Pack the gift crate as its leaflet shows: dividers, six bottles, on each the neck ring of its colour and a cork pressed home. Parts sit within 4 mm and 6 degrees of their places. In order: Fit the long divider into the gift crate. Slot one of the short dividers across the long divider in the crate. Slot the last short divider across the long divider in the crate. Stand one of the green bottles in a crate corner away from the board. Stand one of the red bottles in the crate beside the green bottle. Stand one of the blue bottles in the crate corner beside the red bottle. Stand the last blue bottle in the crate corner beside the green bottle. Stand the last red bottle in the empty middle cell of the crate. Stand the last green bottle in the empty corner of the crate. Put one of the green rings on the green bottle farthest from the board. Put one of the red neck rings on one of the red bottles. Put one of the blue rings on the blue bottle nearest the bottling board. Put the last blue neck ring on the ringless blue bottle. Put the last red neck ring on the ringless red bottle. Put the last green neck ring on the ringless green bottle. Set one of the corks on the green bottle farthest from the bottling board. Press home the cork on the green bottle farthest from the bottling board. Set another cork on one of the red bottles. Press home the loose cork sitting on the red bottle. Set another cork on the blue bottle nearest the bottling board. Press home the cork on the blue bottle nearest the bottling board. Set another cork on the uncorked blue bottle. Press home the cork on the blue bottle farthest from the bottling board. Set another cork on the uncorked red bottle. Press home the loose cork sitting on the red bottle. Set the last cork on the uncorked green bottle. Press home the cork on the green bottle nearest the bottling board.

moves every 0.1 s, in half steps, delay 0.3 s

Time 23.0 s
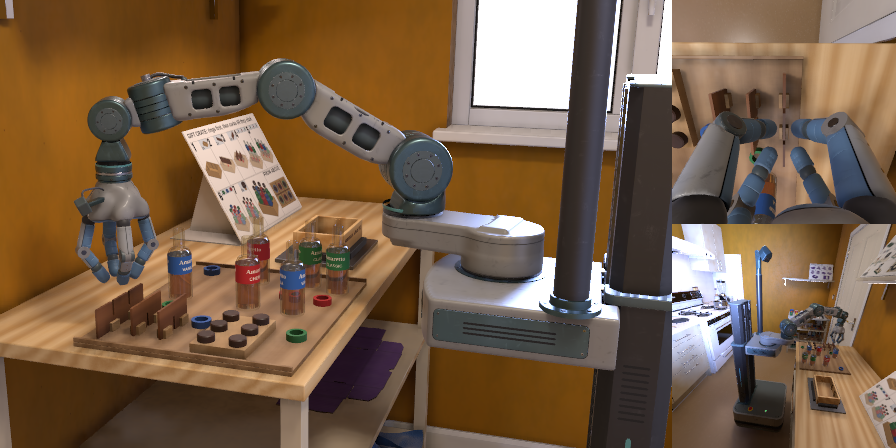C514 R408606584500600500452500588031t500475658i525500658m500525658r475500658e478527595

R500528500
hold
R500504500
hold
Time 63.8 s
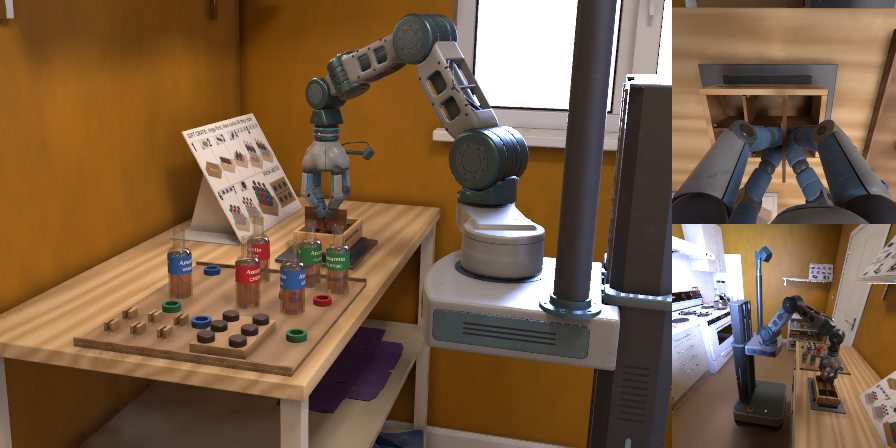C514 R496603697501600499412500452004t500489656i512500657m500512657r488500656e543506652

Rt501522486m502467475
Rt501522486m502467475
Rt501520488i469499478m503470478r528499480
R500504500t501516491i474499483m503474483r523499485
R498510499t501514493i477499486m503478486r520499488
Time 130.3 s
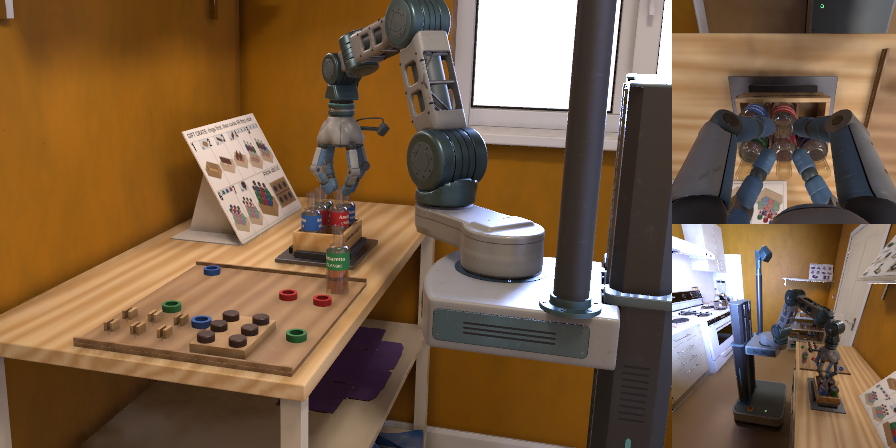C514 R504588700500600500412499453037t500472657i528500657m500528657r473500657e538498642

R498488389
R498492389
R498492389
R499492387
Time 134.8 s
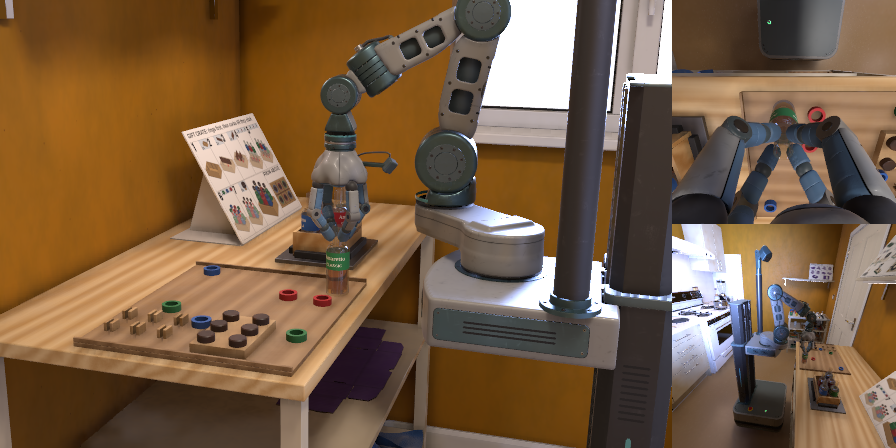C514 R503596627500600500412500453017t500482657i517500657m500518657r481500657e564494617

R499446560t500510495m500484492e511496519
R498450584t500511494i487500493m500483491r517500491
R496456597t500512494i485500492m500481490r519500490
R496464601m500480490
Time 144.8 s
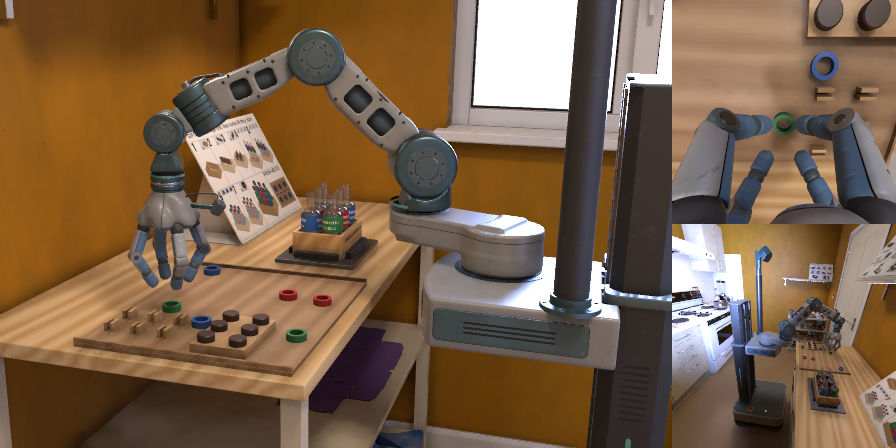C514 R427613602500600500412500453045t500468658i532500658m500532658r468500658e491513605

R502518501
hold
hold
hold
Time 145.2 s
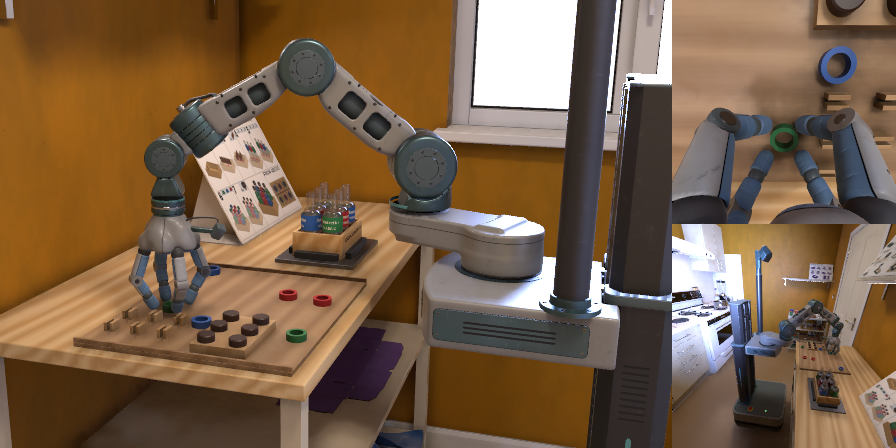C514 R427623602500600500412500453045t500468658i532500658m500532658r468500658e487518605

hold
R500502500
R500506500
R500508500
R500500500
hold
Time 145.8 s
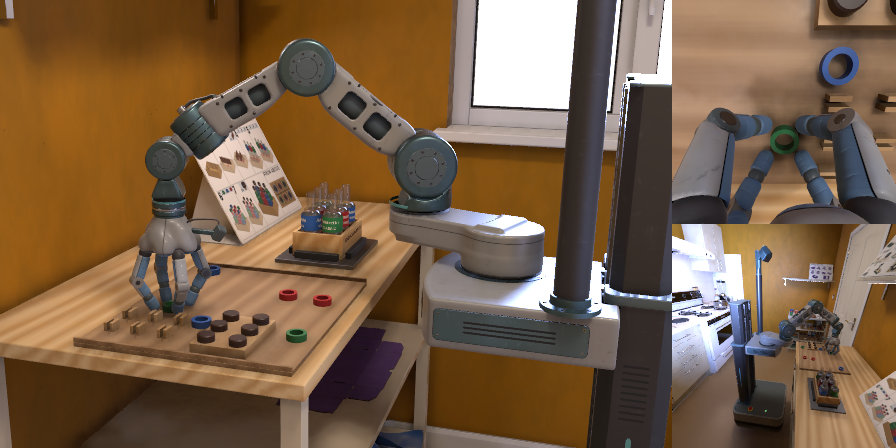C514 R427623602500600500412500453045t500468658i532500658m500532658r468500658e487518605

hold
hold
hold
hold
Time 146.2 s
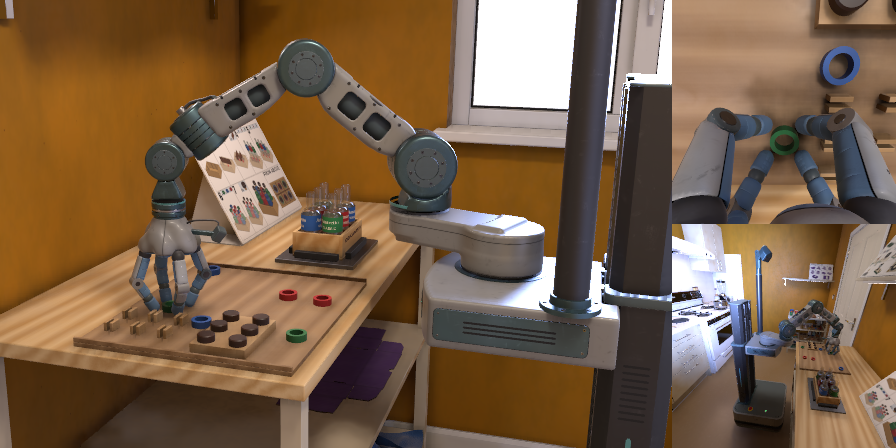C514 R427623602500600500412500453045t500468657i532500658m500532658r468500658e487518605

Rt500501500i499500500m500498500r502500500
Rt500505500i495500500m500494500r505500500
Rr505500500
Rt500505500i495500500m500494500r505500500
Rt500505500i495500500m500494500r505500500
Rt500505500i495500500m500494500r505500500
Rt500501499i498500499m500497499r502500499
Rt500504498i493500497m500493497r507500497
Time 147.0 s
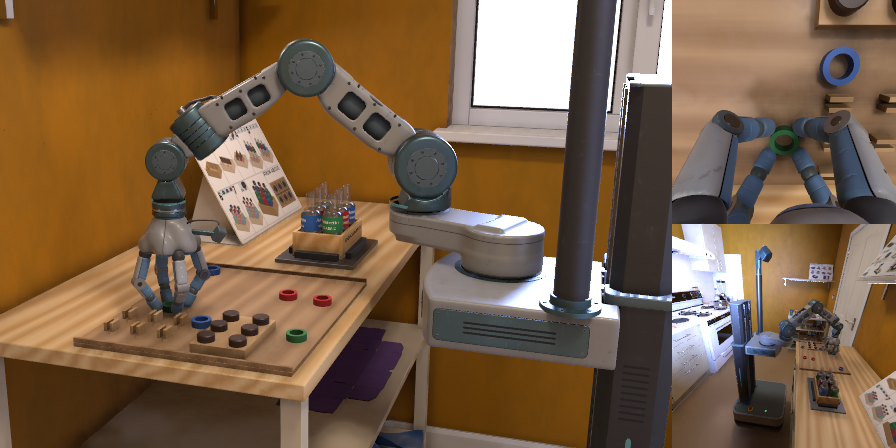C514 R427623602500600500412500453034t500473657i527500658m500526658r473500658e487518605

Rt500505497i492500496m500491495r509500496
hold
Rr508500497
R500498500m500492497
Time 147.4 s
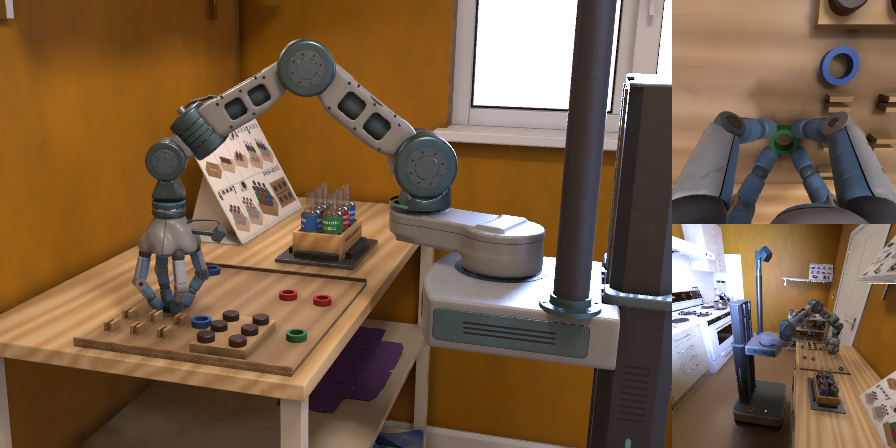C514 R427623602500600500412500452030t500475657i525500658m500524658r475500658e487518605

R500496500
R500492500
R500490500
R500488500
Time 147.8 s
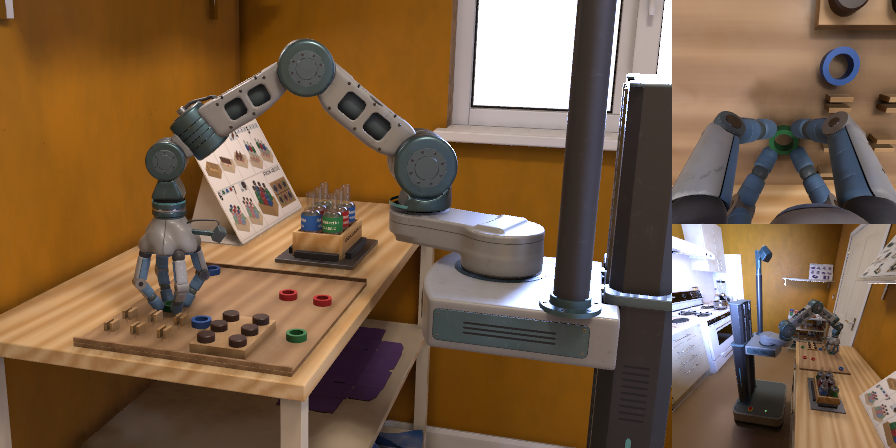C514 R427623602500600500412500453030t500475657i525500657m500524657r475500658e487518605

R500484500
R502474505
R508464515
R521456538
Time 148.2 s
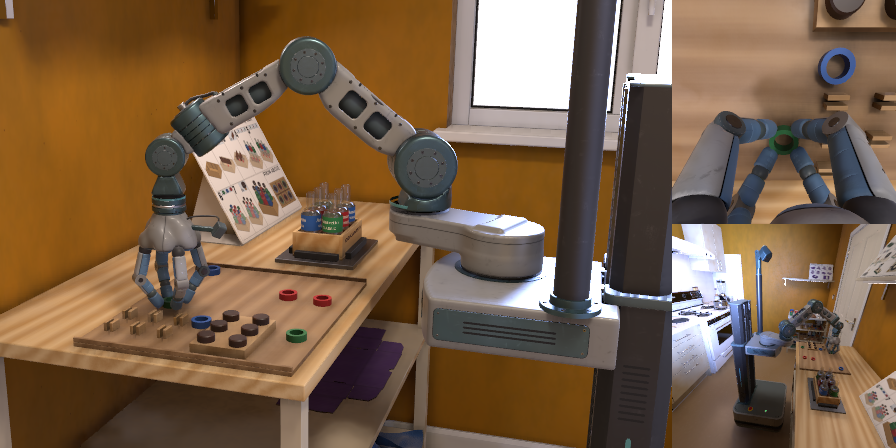C514 R427621602500600500412500453030t500475657i525500657m500524658r475500658e488517605

R536452561
R547452580
R551458589
R552464592
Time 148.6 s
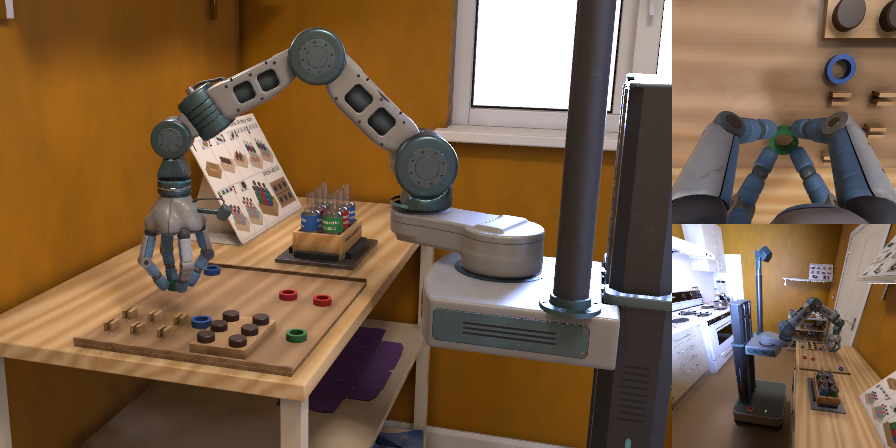C514 R430613607500600500412500453030t500475657i525500657m500524658r475500658e492513608

R554466592
R554466592
R554466592
R555468591
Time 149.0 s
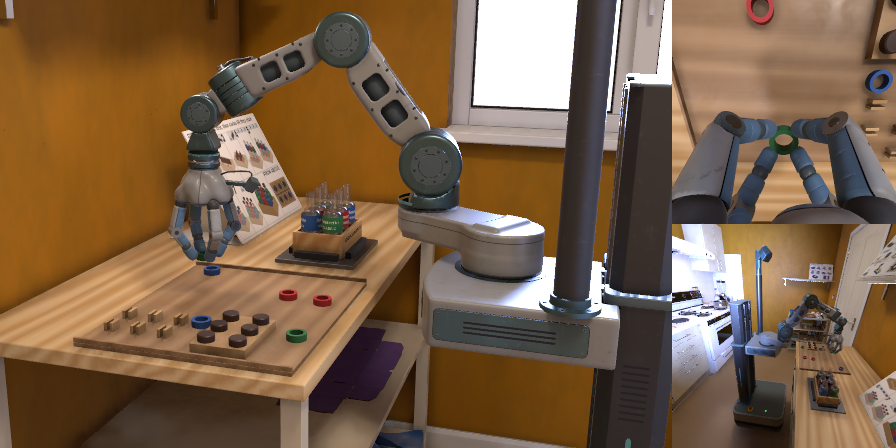C514 R441604626499600500412499452030t500475657i525500657m500524658r475500658e503506617

R552468592
R554468592
R552466592
R554466592
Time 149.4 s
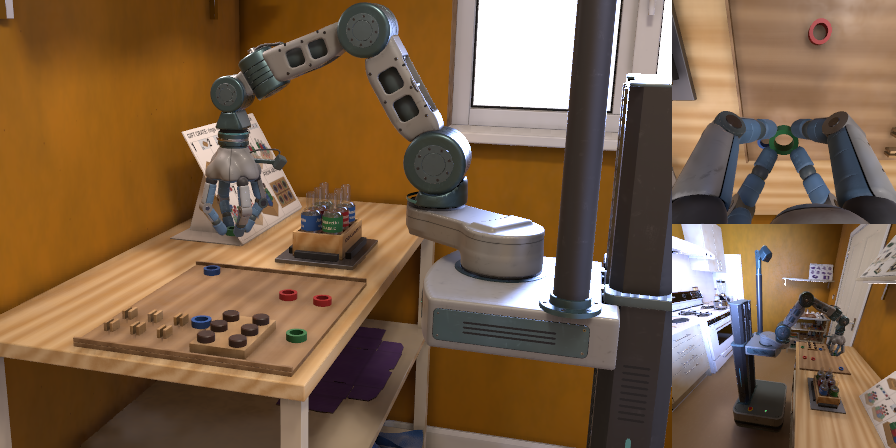C514 R452597645499600500412499452030t500475657i525500657m500524658r475500658e514502626

R554468592
R554470592
R552470592501500498500
R554472592e529508540
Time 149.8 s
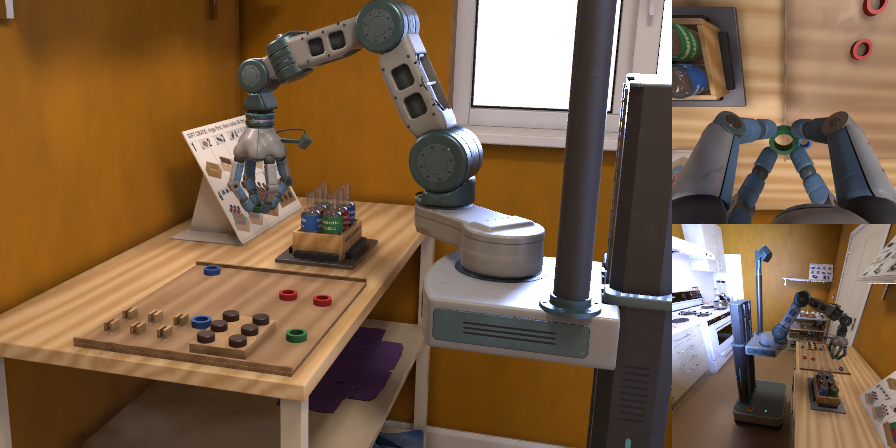C514 R464590665499600499412499452030t500475657i525500657m500524658r475500658e523501633

R554474592
R556474593
R554476592
R553480594
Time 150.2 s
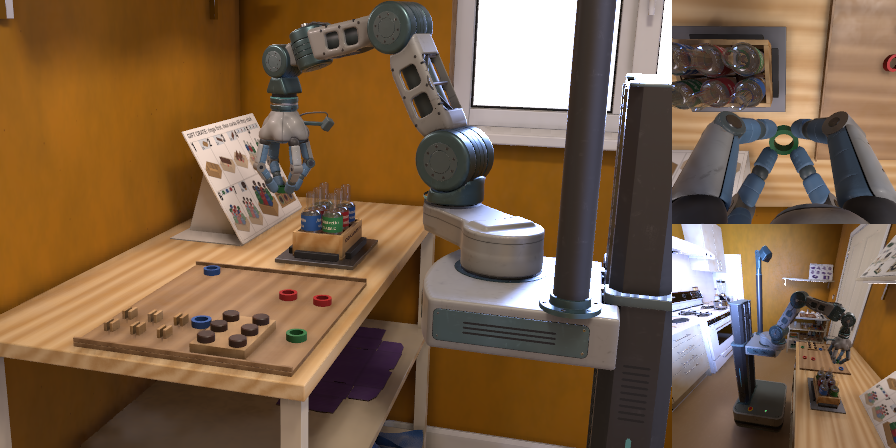C514 R475584684500600499412500452030t500475657i525500657m500524658r475500658e530501641

R557484596
R550494586
R542508573
R527524548
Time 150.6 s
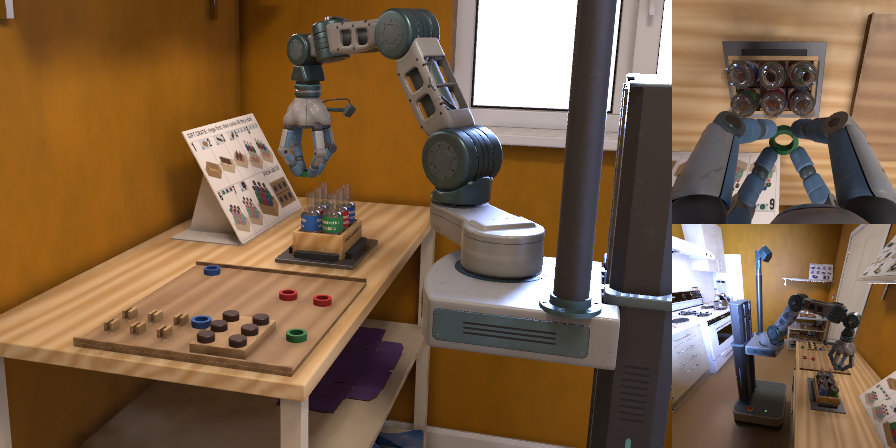C514 R487579704500600499412500452030t500475657i525500657m500524658r475500658e534504650

R513534522
R502526505
R500512500
hold
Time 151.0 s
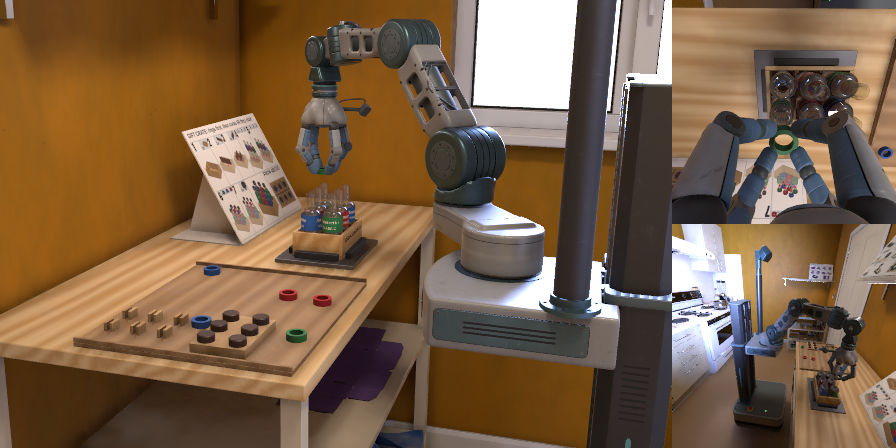C514 R495582717500600499412500452030t500475657i525500657m500524658r475500658e536509659

hold
hold
R498502499
R500504500
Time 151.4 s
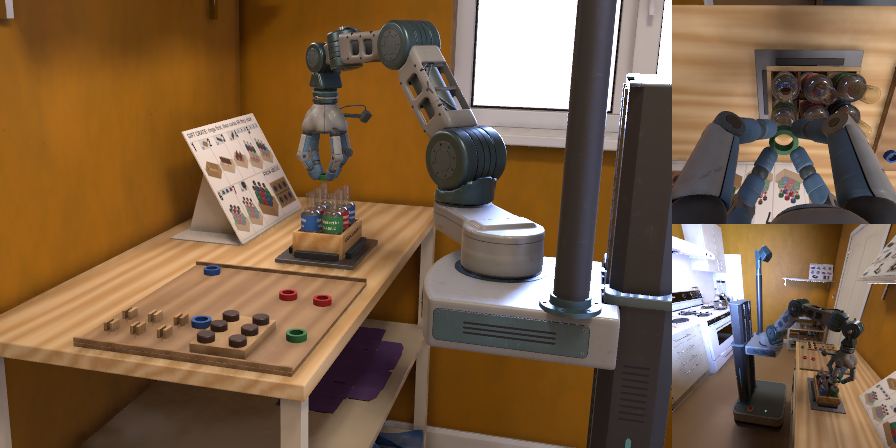C514 R495585718500600500412500452030t500475657i525500657m500524658r475500658e536510659

R500508500
R500510500
R500512500
R501512498
R501512498t500504499r508500496
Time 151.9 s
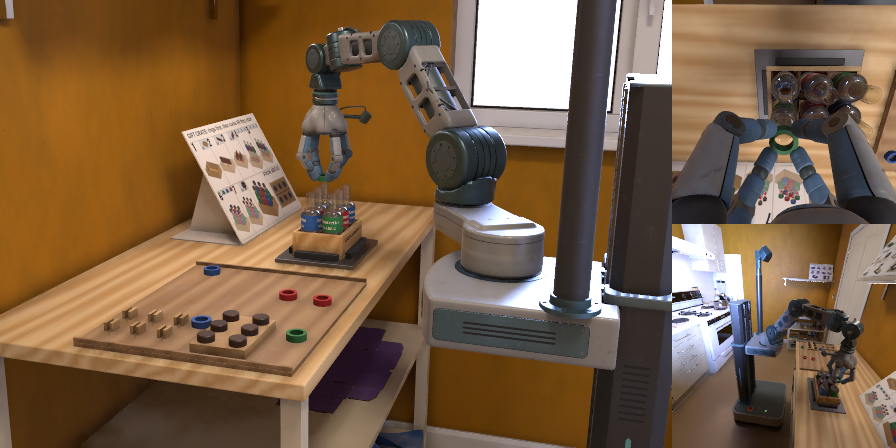C514 R495586718500600500412500452030t500475657i525500657m500524658r475500658e536510659

R500510500
R500512500
R500512500
R500512500
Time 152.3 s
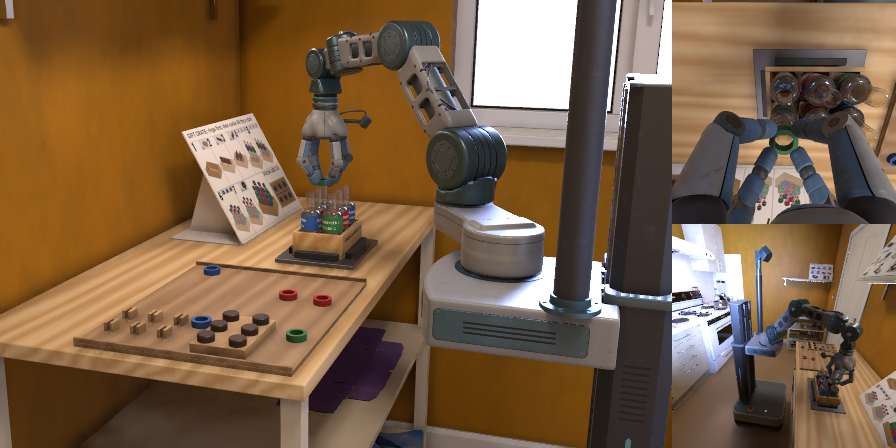C514 R495588717500600500412500452030t500475657i525500657m500524658r475500657e535510660

R500512500
R500512500
R500510500
R500510500
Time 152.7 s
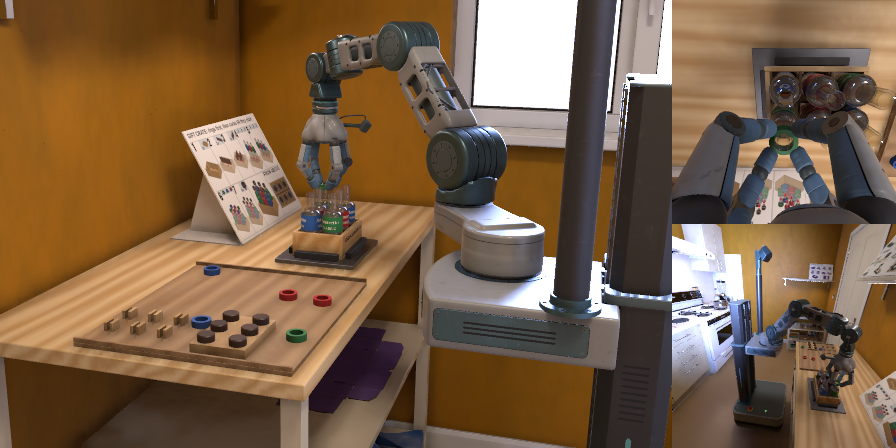C514 R495591718500600500412500452030t500475657i525500657m500524657r475500657e535510660

R500512500
R500512500
R500512500
R500510500
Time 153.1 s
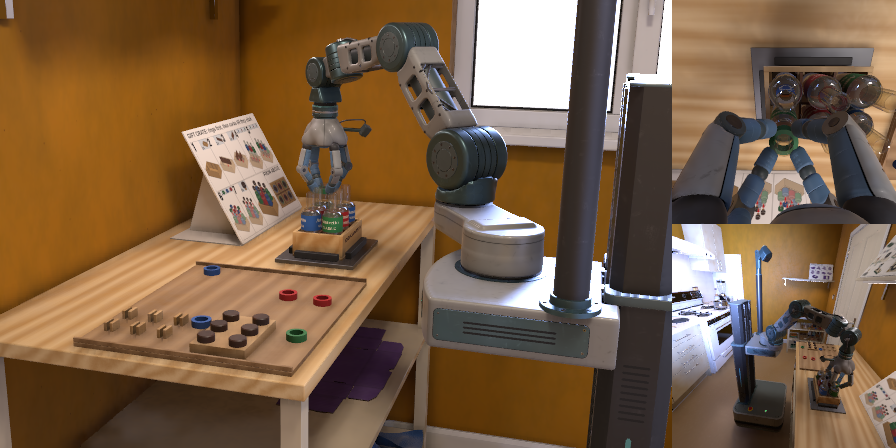C514 R495593718500600500412500452030t500475657i525500657m500524657r475500657e535511660

R501510498
R501510498
R498506499
hold
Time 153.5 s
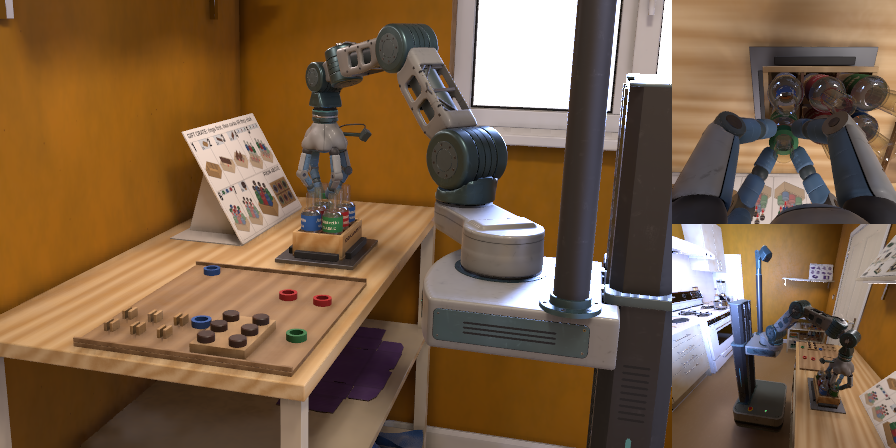C514 R495596718500600500412500452030t500475657i525500657m500524657r475500657e535511661

hold
R500500500
hold
hold
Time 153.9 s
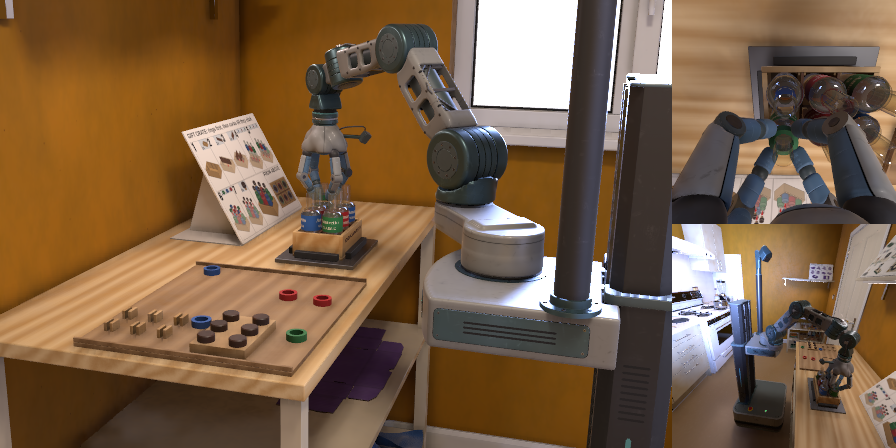C514 R495597717500600500412500452030t500475657i525500657m500524657r475500657e535511661

hold
hold
Rt500502500i496500499m500496499r504500499
Rt500500501i499500500m500501500r499500500
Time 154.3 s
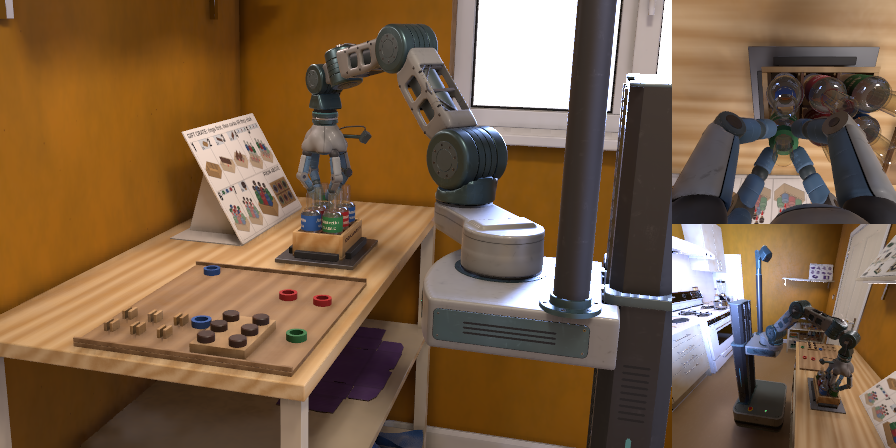C514 R495597717500600500412500452030t500475657i525500657m500524657r475500657e535511661

Rt500498500i502500500m500502500r498500500
Rt500496500i504500500m500504500r496500500
Rt500494499i506500500m500507500r495500500
Rm500506500
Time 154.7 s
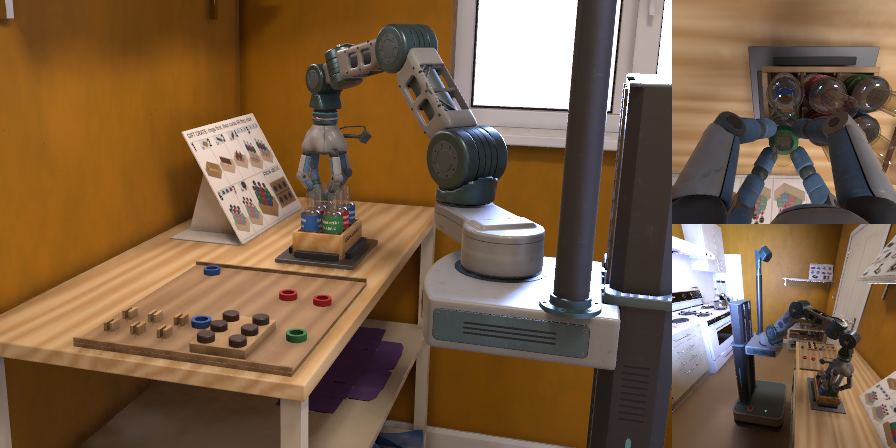C514 R495596717500600500412500452031t500474658i525500658m500525658r475500657e535511661

Rt500498500m500503500
Ri501500500
R500490500
R500470500
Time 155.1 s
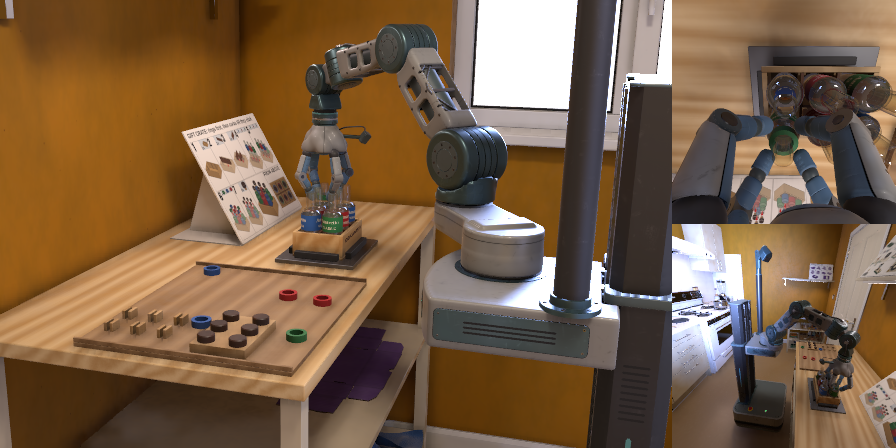C514 R495597717500600500412500452043t500469657i531500658m500531658r470500657e535511661

R500450500
R499438497
R497444479
R492458449
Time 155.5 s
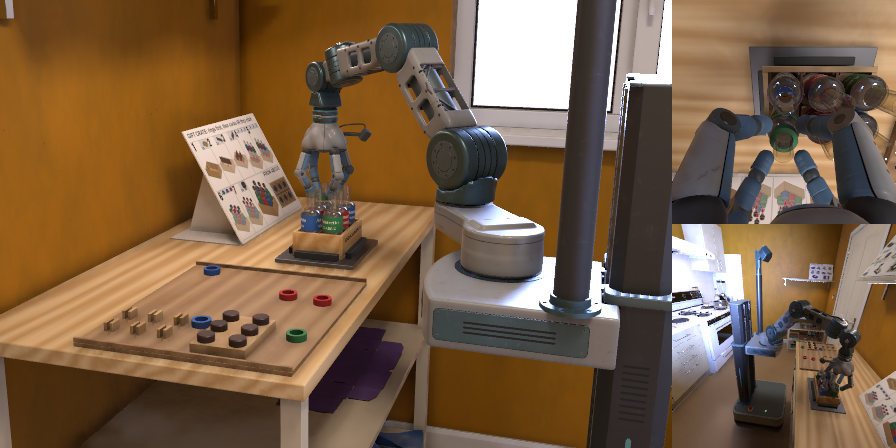C514 R495594718500600500412500452044t500468658i532500658m500531658r469500657e535511660

R487476419
R483490402
R483502393
R482508390
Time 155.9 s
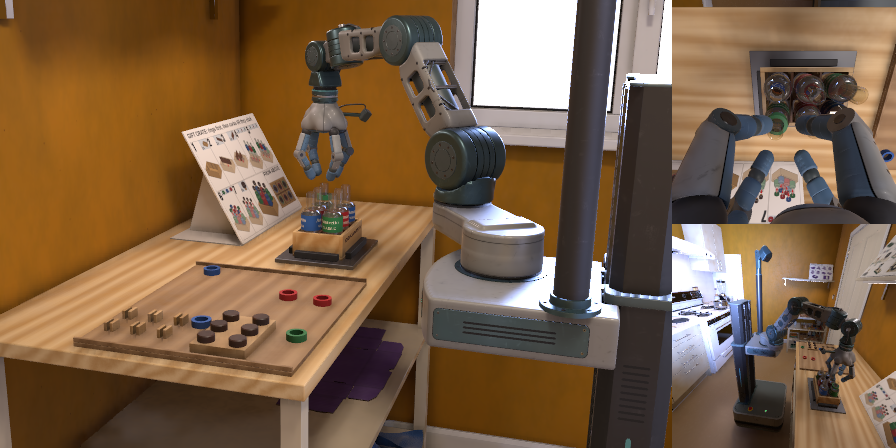C514 R494583713500600500412500453044t500468658i532500658m500531658r469500657e537506655

R482510390
R482510390
R484516391
R483524393
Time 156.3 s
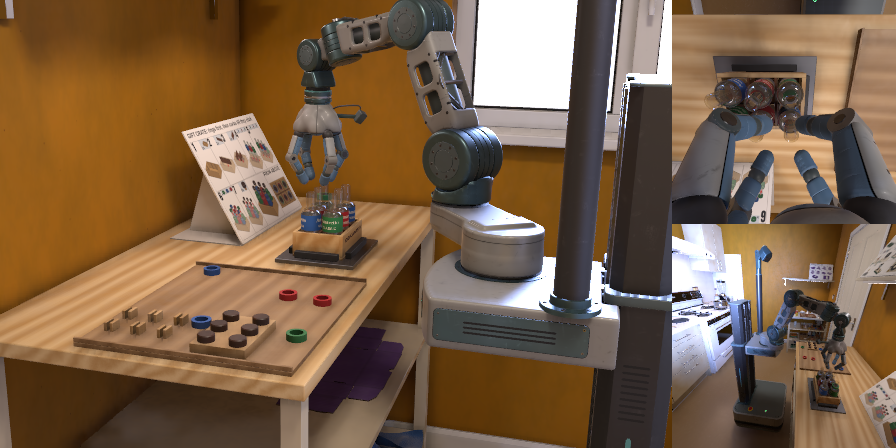C514 R490582691500600500412500453044t500468658i532500658m500531658r469500657e540499642

R482528394
R482530394e508494471
R485530393
R485530396
